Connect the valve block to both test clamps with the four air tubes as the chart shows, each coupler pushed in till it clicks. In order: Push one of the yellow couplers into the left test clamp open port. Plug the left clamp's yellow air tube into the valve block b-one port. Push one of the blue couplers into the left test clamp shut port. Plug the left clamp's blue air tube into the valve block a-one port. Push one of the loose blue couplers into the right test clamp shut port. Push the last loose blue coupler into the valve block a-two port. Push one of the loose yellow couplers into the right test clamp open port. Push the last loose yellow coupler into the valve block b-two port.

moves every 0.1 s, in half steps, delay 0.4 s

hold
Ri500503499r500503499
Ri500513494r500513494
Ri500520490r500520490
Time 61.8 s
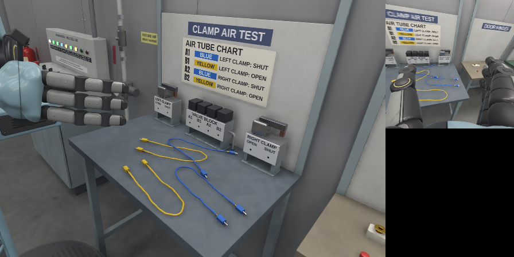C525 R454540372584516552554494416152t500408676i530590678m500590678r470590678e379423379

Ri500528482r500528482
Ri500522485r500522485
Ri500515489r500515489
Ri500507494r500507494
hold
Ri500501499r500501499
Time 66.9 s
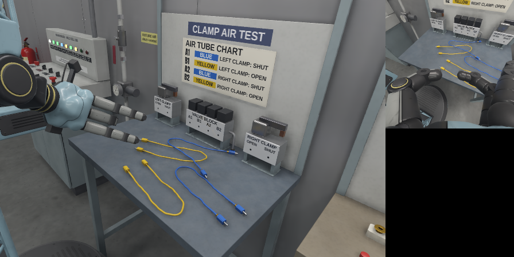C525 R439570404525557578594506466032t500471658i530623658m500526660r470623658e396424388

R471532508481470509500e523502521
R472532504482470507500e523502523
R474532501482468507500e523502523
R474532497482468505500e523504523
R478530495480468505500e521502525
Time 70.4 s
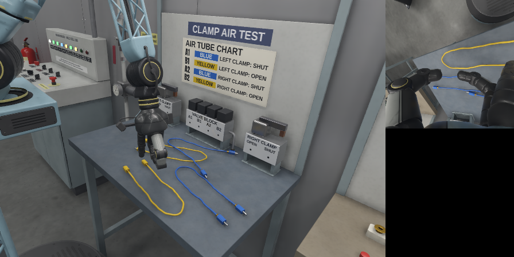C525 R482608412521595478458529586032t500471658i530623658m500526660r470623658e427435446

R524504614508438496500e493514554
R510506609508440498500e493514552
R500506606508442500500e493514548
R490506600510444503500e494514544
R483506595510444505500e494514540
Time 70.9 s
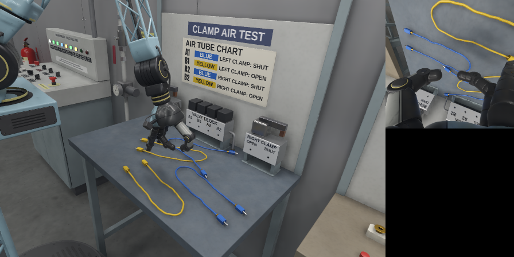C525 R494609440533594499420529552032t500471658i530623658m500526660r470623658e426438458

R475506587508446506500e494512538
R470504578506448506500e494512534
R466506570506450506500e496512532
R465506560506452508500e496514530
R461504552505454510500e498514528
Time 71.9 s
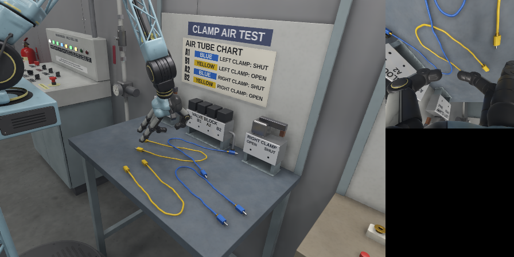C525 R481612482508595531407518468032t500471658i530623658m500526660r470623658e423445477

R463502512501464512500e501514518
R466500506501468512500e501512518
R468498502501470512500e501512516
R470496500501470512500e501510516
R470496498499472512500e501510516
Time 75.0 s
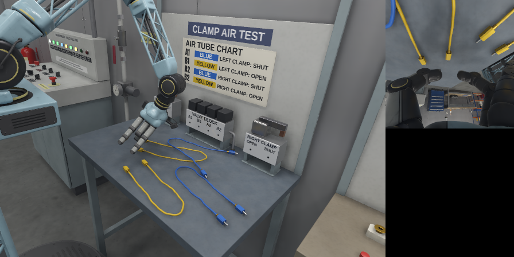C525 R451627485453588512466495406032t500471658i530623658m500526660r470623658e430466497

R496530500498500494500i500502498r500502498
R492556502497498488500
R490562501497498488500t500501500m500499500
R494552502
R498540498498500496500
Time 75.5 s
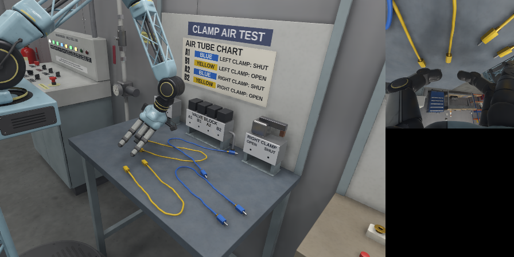C525 R451629485455589512466496406031t500472658i530623659m500526660r470623659e430467498

R500532498
R498518502
hold
hold
Rt500499502i500499501
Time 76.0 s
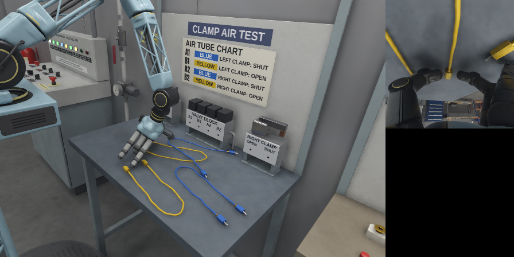C525 R450642485460591510467495406029t500473657i530624658m500525660r470623659e434474501

Rt500500502i500500499m500498500r500502498
Rt500503501m500495500
hold
Rt500504501m500495500
Ri500501499m500495500
Rm500495500
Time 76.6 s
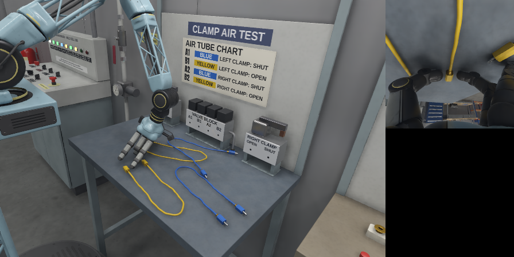C525 R450642485461592509467495406026t500474657i530624658m500523660r470622659e433474502

Rt500503501m500495500
Rt500503501m500495500
Rt500503501m500495500
Rt500499500m500498498
Rt500503498i500498502m500493495r500499500
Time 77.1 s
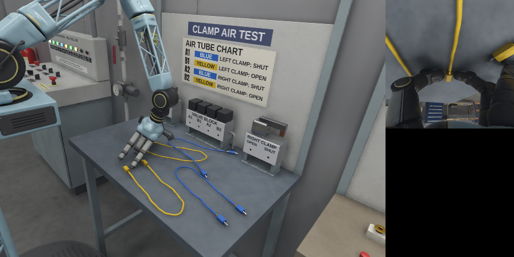C525 R450642485461592509467495406015t500478657i530624658m500516660r470622659e433474502

Rt500506497i500494505m500488493r500495504
Rt500507497i500490508m500487493r500492506
R500504498t500508498i500490508m500487494r500494505
Ri500493506r500496503
Rt500508497i500492506r500498501
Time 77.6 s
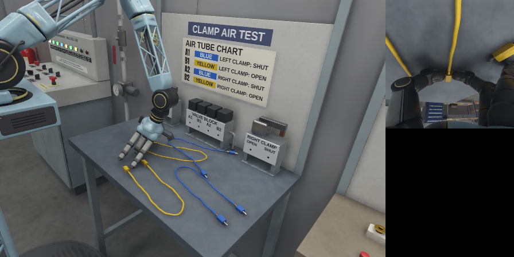C525 R450642485461592509467495406011t500479656i530624658m500513659r470618663e433474502

hold
R500502500t500510496m500484491
R500488502t500515493m500476485r500496502
R496474506504502500500t500516492m500475484r500495503e486478495
R475466523504514500500t500517491i500492506m500474483r500494503
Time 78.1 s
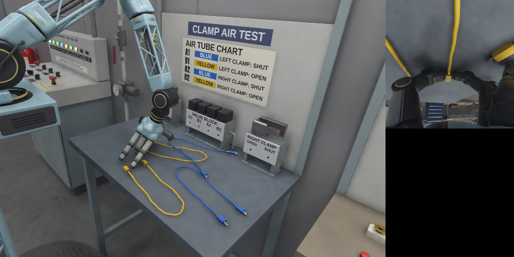C525 R450642485461592509467494406010t500480656i530623659m500513659r470609670e433475502

R452468541502528500500t500513494i500492505m500478487r500493504
R439476557500536498500t500510496i500492505m500483491r500493503
R434480562500538498500t500511495i500492505m500480489r500494503
R432484562502540498500t500513493i500492505m500478487
R435486558502540500500t500515492i500492505m500476485r500496501
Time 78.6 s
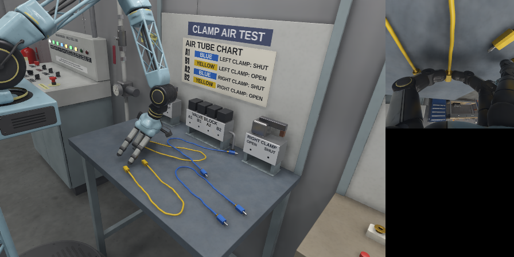C525 R445637489462592514457496410009t500481657i530613666m500513659r470602673e428468502

R443486553502540500500t500517490i500492504m500473482
R451486549500540498500i500492504
R460488542500540498500t500516491i500493503
R466490536500540498500r500501500
R472492532502540500500
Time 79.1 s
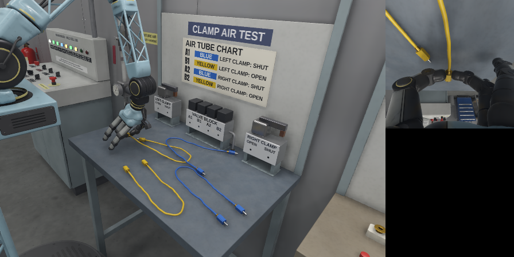C525 R429632505470592526428497430009t500481657i530601673m500513660r470594676e417459501

R474490531502540500500e463486508
R476490529500540498500e457486510
R478492529500540498500e455488511
R483494525500540498500
R487492525500540498500
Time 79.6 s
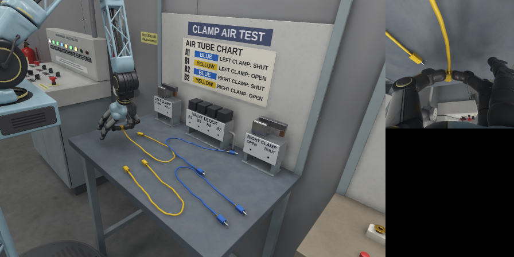C525 R421630515482592535408497461009t500481657i530594676m500513660r470595676e409454501

R487492525500540498500
R487492525500540498500
R491494526500540498500
R494492528498540498500
R498492530498540498500
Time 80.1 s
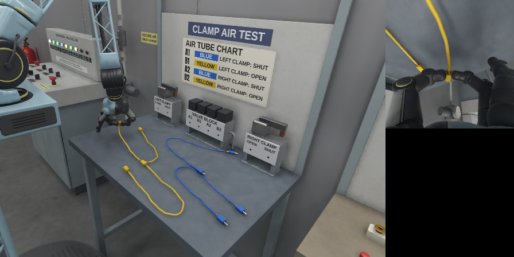C525 R417628522497592538400498496009t500481657i530594676m500513660r470595676e397451504

R502490534500538498500
R510490537500538498500
R520490541498540498500
R535490548498540498500
R553488559498540498500
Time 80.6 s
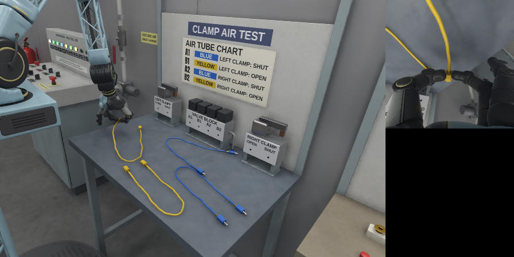C525 R416626530511592536405499532009t500481657i530594676m500513660r470595676e385449507

R572490568500534498500
R582492575500526500500
R584498575500514500500t500515491m500476484r500499500
R578504571t500516491m500475484
R565512558500502498500m500474483
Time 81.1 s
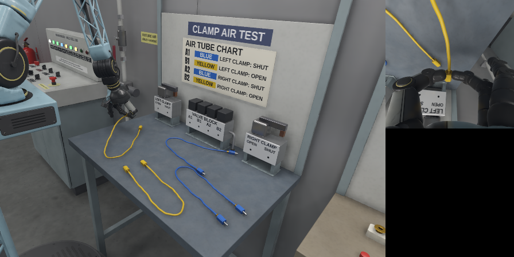C525 R427623543523593530422500562009t500481657i530594676m500513660r470595676e381449508

R551516547r500501500
R528512530502502500500
Rt500515492m500476485
Rt500513493i500499501m500478487r500499500
Rt500510495i500497501m500483491r500497501
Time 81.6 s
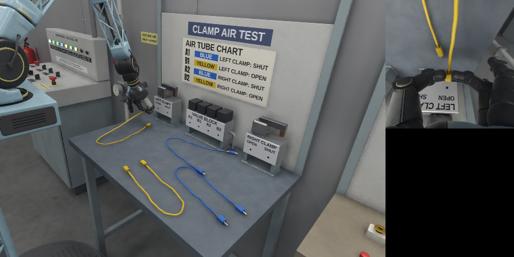C525 R445625560526593527426501568009t500481657i530594676m500513660r470594676e394455510

Rt500507497m500487494
R502498500t500507496i500499500r500499500
R510496509498498500500t500508496i500502500m500487493r500501500
R515494517498496500500
R519494519498496502500
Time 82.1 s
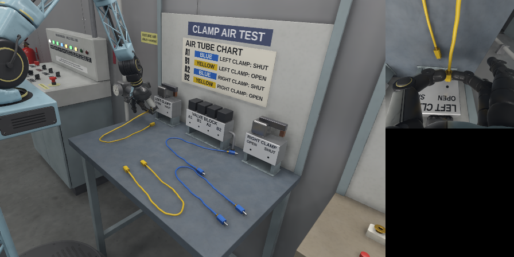C525 R447626561525593528427500568010t500480657i530592677m500513660r470593677e395456510

R515496517498496502500
R515496513
R511500511
R509500511
R508500508
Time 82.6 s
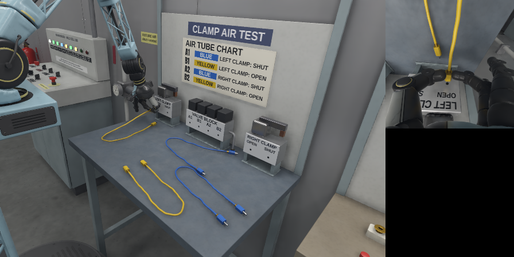C525 R450624565524593527425501566010t500480657i530594677m500513661r470594677e400456508

R506498506
R506498506t500510495i500501499m500484491r500501499
R508500508t500511494m500481489
R510500509t500513493m500479487
R510500509t500515492m500477485
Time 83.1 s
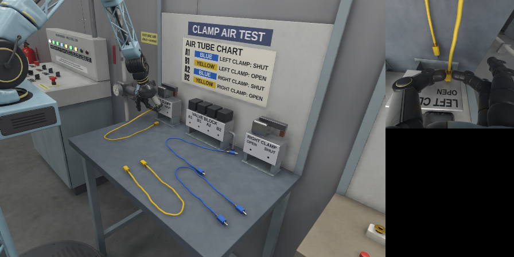C525 R452624567524593527425501566010t500480657i530594677m500513661r470594677e403457508

R509498511t500516491m500475483
R509498513t500517490m500474482
R511498513
R511498513
hold
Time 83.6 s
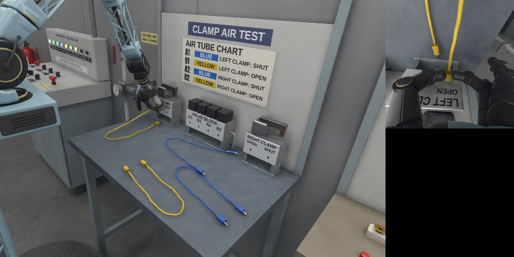C525 R453624567524593527425501566009t500481657i530595676m500513660r470595676e404457508

hold
R507500510
R506500508502498500500
R506502508
R508502508
R507500510
R507498510
R509498511
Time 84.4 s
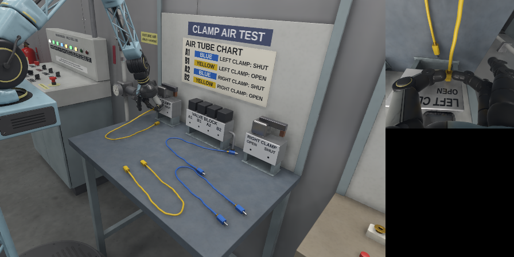C525 R453625568524593527424500565009t500481657i530595676m500513660r470595676e404458508

hold
R509500513
hold
hold
hold
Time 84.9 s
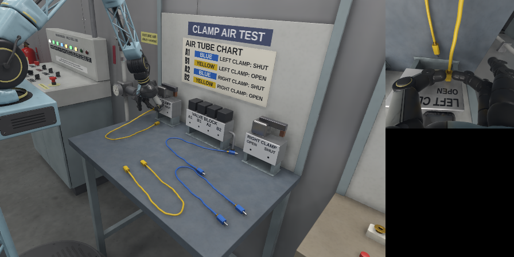C525 R453625568524593527424500565009t500481657i530595676m500513660r470595676e404458508

hold
hold
R502500502
R496500498
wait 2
Rt500512493m500479487
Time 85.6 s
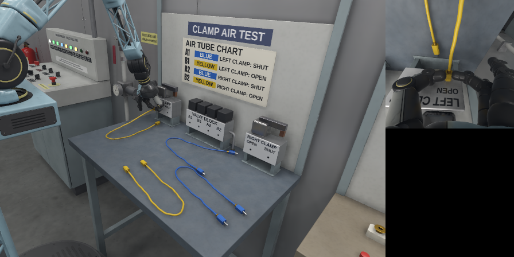C525 R454625568524593528424500565009t500481657i530595676m500513660r470595676e404458508

Rt500504498m500492496
Rt500499500m500499500
Rm500501500
R500498500t500499500
Rm500500499
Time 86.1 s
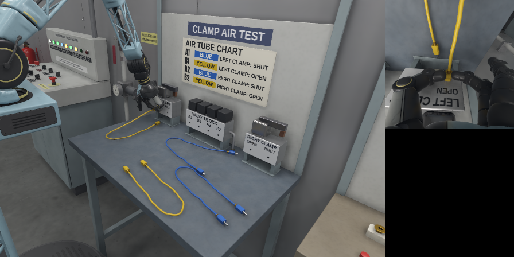C525 R454625568524593528424500565009t500480657i530595676m500513660r470595676e404458508

Rt500497499i500502499m500502499r500502499
Rt500493500i500511494m500508499r500511495
Rt500492500i500517491m500511499r500517491
Rt500496501i500517490m500507500r500517490
Rt500500501i500515490r500516489
Ri500513490m500499500r500513490
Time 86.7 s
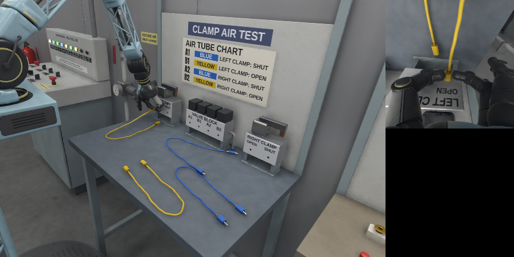C525 R453625568524593528424500565015t500477657i530596676m500516660r470595675e404458508

Rt500502500i500510492m500499500r500510492
Ri500507495r500507495
Ri500504497
R502500500
R500496500
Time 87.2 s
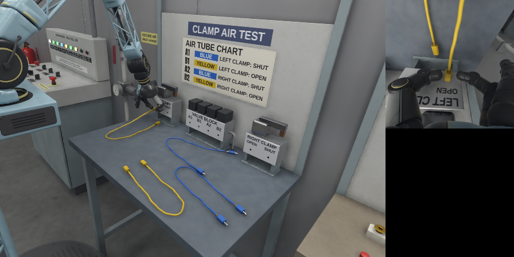C525 R453625568524593528424500565028t500473658i530619661m500524660r470619661e404458508

R494476492
R489456479502496500500t500498500m500502500
R498462460506482498500m500503500
R511482445510468499500
R519498439512462501500e574484434
R519502441512462501500t500499500e578494436
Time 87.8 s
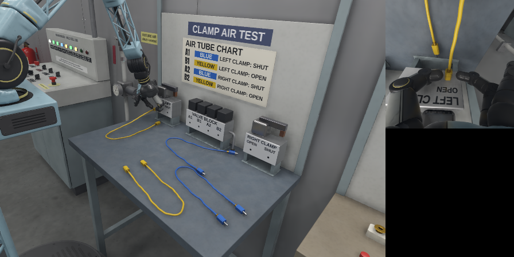C525 R453622567524593528424500565026t500474658i530625657m500524660r470625657e403454504

R515516443514460501500
R519530447514462501500
R514552465510472501500
R505562484506482500500
R500544496504490500500
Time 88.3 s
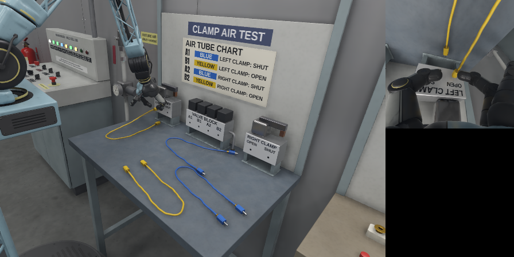C525 R455618554516590541409497541031t500472658i530625657m500526660r470625657e419450490

R504516498
hold
hold
hold
R500500500
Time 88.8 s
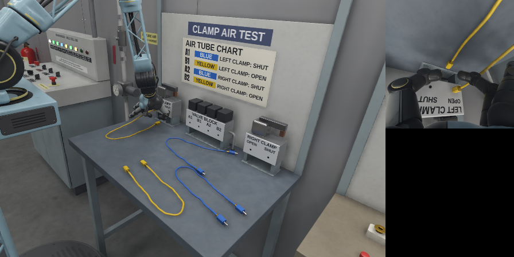C525 R457629549507587549403495523031t500472658i530625657m500526660r470625657e429459490

R502510506498498500500t500501500m500499500
R503532520492496502500t500503499i500497502m500496499r500498501
R502546528490494503500t500501500i500499500m500499500r500500499
R502544528492494504500t500503499i500498502m500496498r500498501
R499532522496496502500t500500501i500502498m500501501r500502499
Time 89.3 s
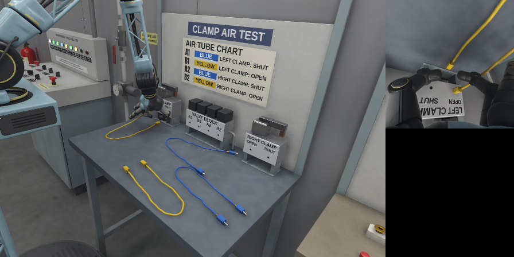C525 R458629548507587549403495523031t500472658i530625657m500526660r470625657e430459491

R497524518
R495522516i500501499
R497520514t500499500
R497514510
hold
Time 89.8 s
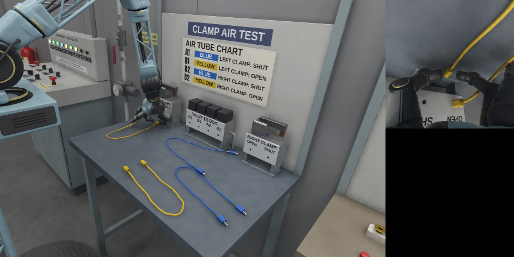C525 R458639555503590544402494519027t500474658i530623658m500524659r470625657e436468494

R498506504t500503501m500496500
Rt500504501m500495500
Rt500504501m500495500r500501499
Rt500503501m500495500
Rt500502501m500495500
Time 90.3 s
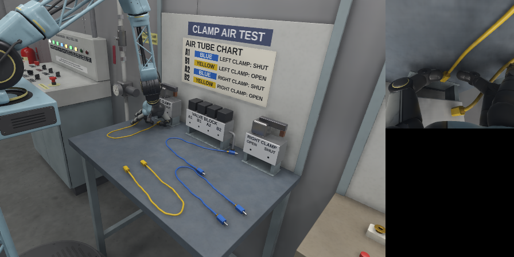C525 R458642557504590544402494519028t500473657i530625656m500525660r470624658e435470496

Rt500502501m500495500
Rt500503501m500495500
Rt500503501m500495500
Rt500503501m500494500
Rt500504501m500494500
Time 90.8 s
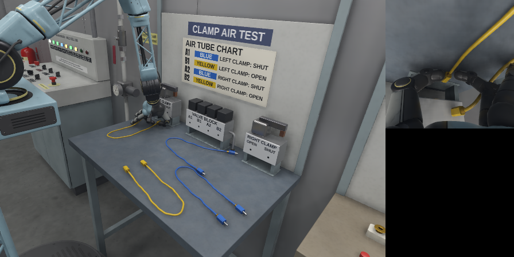C525 R458642557504590544402495519017t500478657i530626656m500518660r470623658e435470496

Rt500502499i500497502m500494497r500500499
Rt500506497i500493506m500489493r500497503
Rt500510495i500493506m500484490r500493506
Rt500510496i500493506r500492506
Ri500493506r500491507
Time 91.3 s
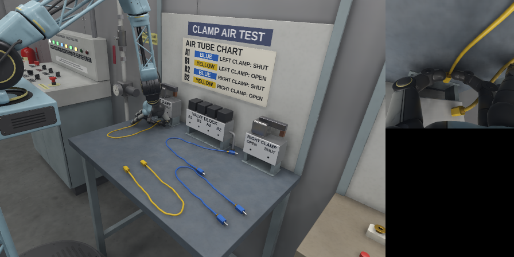C525 R458641557504590544402495519009t500480658i530625656m500513661r470623658e435470496

R500504502t500508496i500495504m500487492r500495503
R500502502t500502499i500497503m500497496r500504497
R500500500t500495501i500501500m500508499r500505496
Rt500492502i500501499m500513500r500509493
Rt500491502i500501499m500514501r500505496
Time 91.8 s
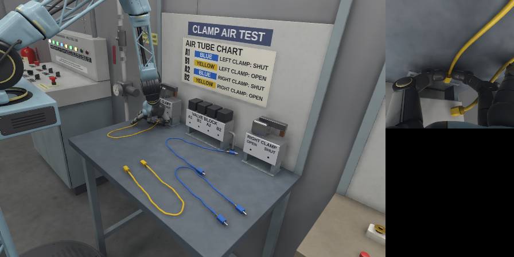C525 R457641557503590544402494519009t500480657i530623658m500512661r470613667e436470496

Rt500491501i500501499m500512500r500505496
Rt500493501i500504497m500508500r500505496
Ri500504496m500506500r500505496
Ri500501498r500505495
Rt500497501m500502500r500505496
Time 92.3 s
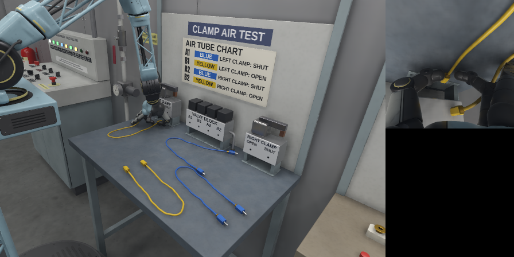C525 R457641557503590544402494519025t500475658i530623658m500523660r470616664e436470496

Rt500498501i500499501r500504496
R502502504t500499501i500499501m500499500r500503497
R504502508r500505496
R505502512t500500501i500498502m500498501
R507500514t500501501
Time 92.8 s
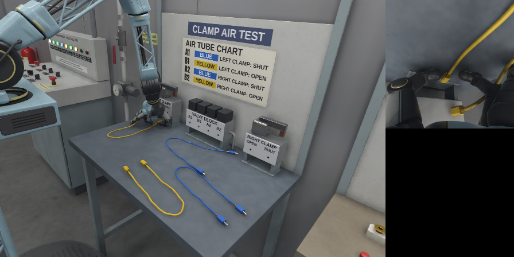C525 R457641557503590544402494519035t500470658i530626655m500529660r470621661e436470496

R507502514m500497500
R507504512t500501501i500498502m500497500
R505504512t500500501i500499502r500501499
Rt500503501i500499501m500495500
Rt500503500m500495499
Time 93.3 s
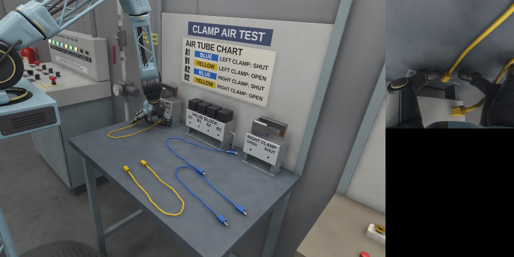C525 R458641559504590544402495519033t500471658i530625656m500528661r470623658e436471496

Rt500503500m500494500r500502498
R501506510t500503500m500495500
Rt500503500m500495500
Rt500504500m500494500
Rt500504500m500494500
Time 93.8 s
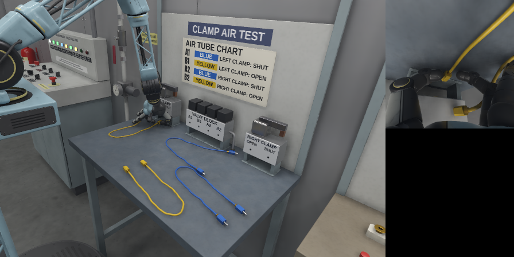C525 R459641560506589545402495521025t500474658i530625656m500523660r470623659e434471498

Rt500504500m500494500
Rt500504500m500494500
Rt500504500m500494500
Rt500501499m500497498
Rt500505498i500497503m500491495r500499500
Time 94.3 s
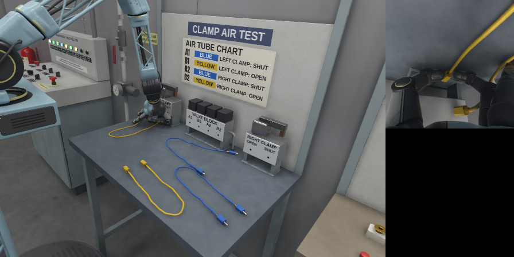C525 R459641560505589545402495521014t500478658i530625657m500516661r470622659e434471498

Rt500508495i500493506m500485491r500496503
Rt500510495i500490509m500484491r500493506
Rr500494505
Rr500495504
Ri500489509m500484491r500495503
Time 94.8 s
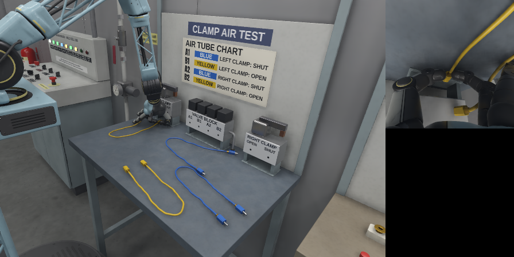C525 R459641560505589545402495521010t500480658i530624657m500513661r470620661e435471497

Ri500488509
R504504504t500511494m500482489r500498501
R502500494t500512494i500490508m500480488r500495503
R497494482i500492506r500493504
R496488470t500513493
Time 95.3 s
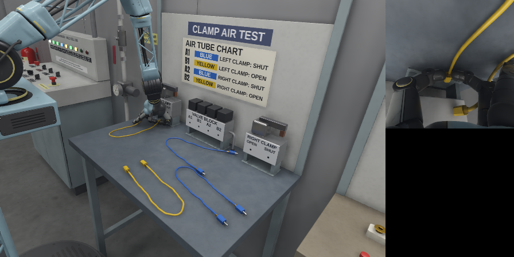C525 R459641560503589545402493520009t500480658i530621660m500513661r470609669e438471495

R492482463i500489508m500479488r500496502
R490468463m500479487r500496502
R490450463
R496432464498502498500
R504428464498506500500t500513493m500481488r500497501
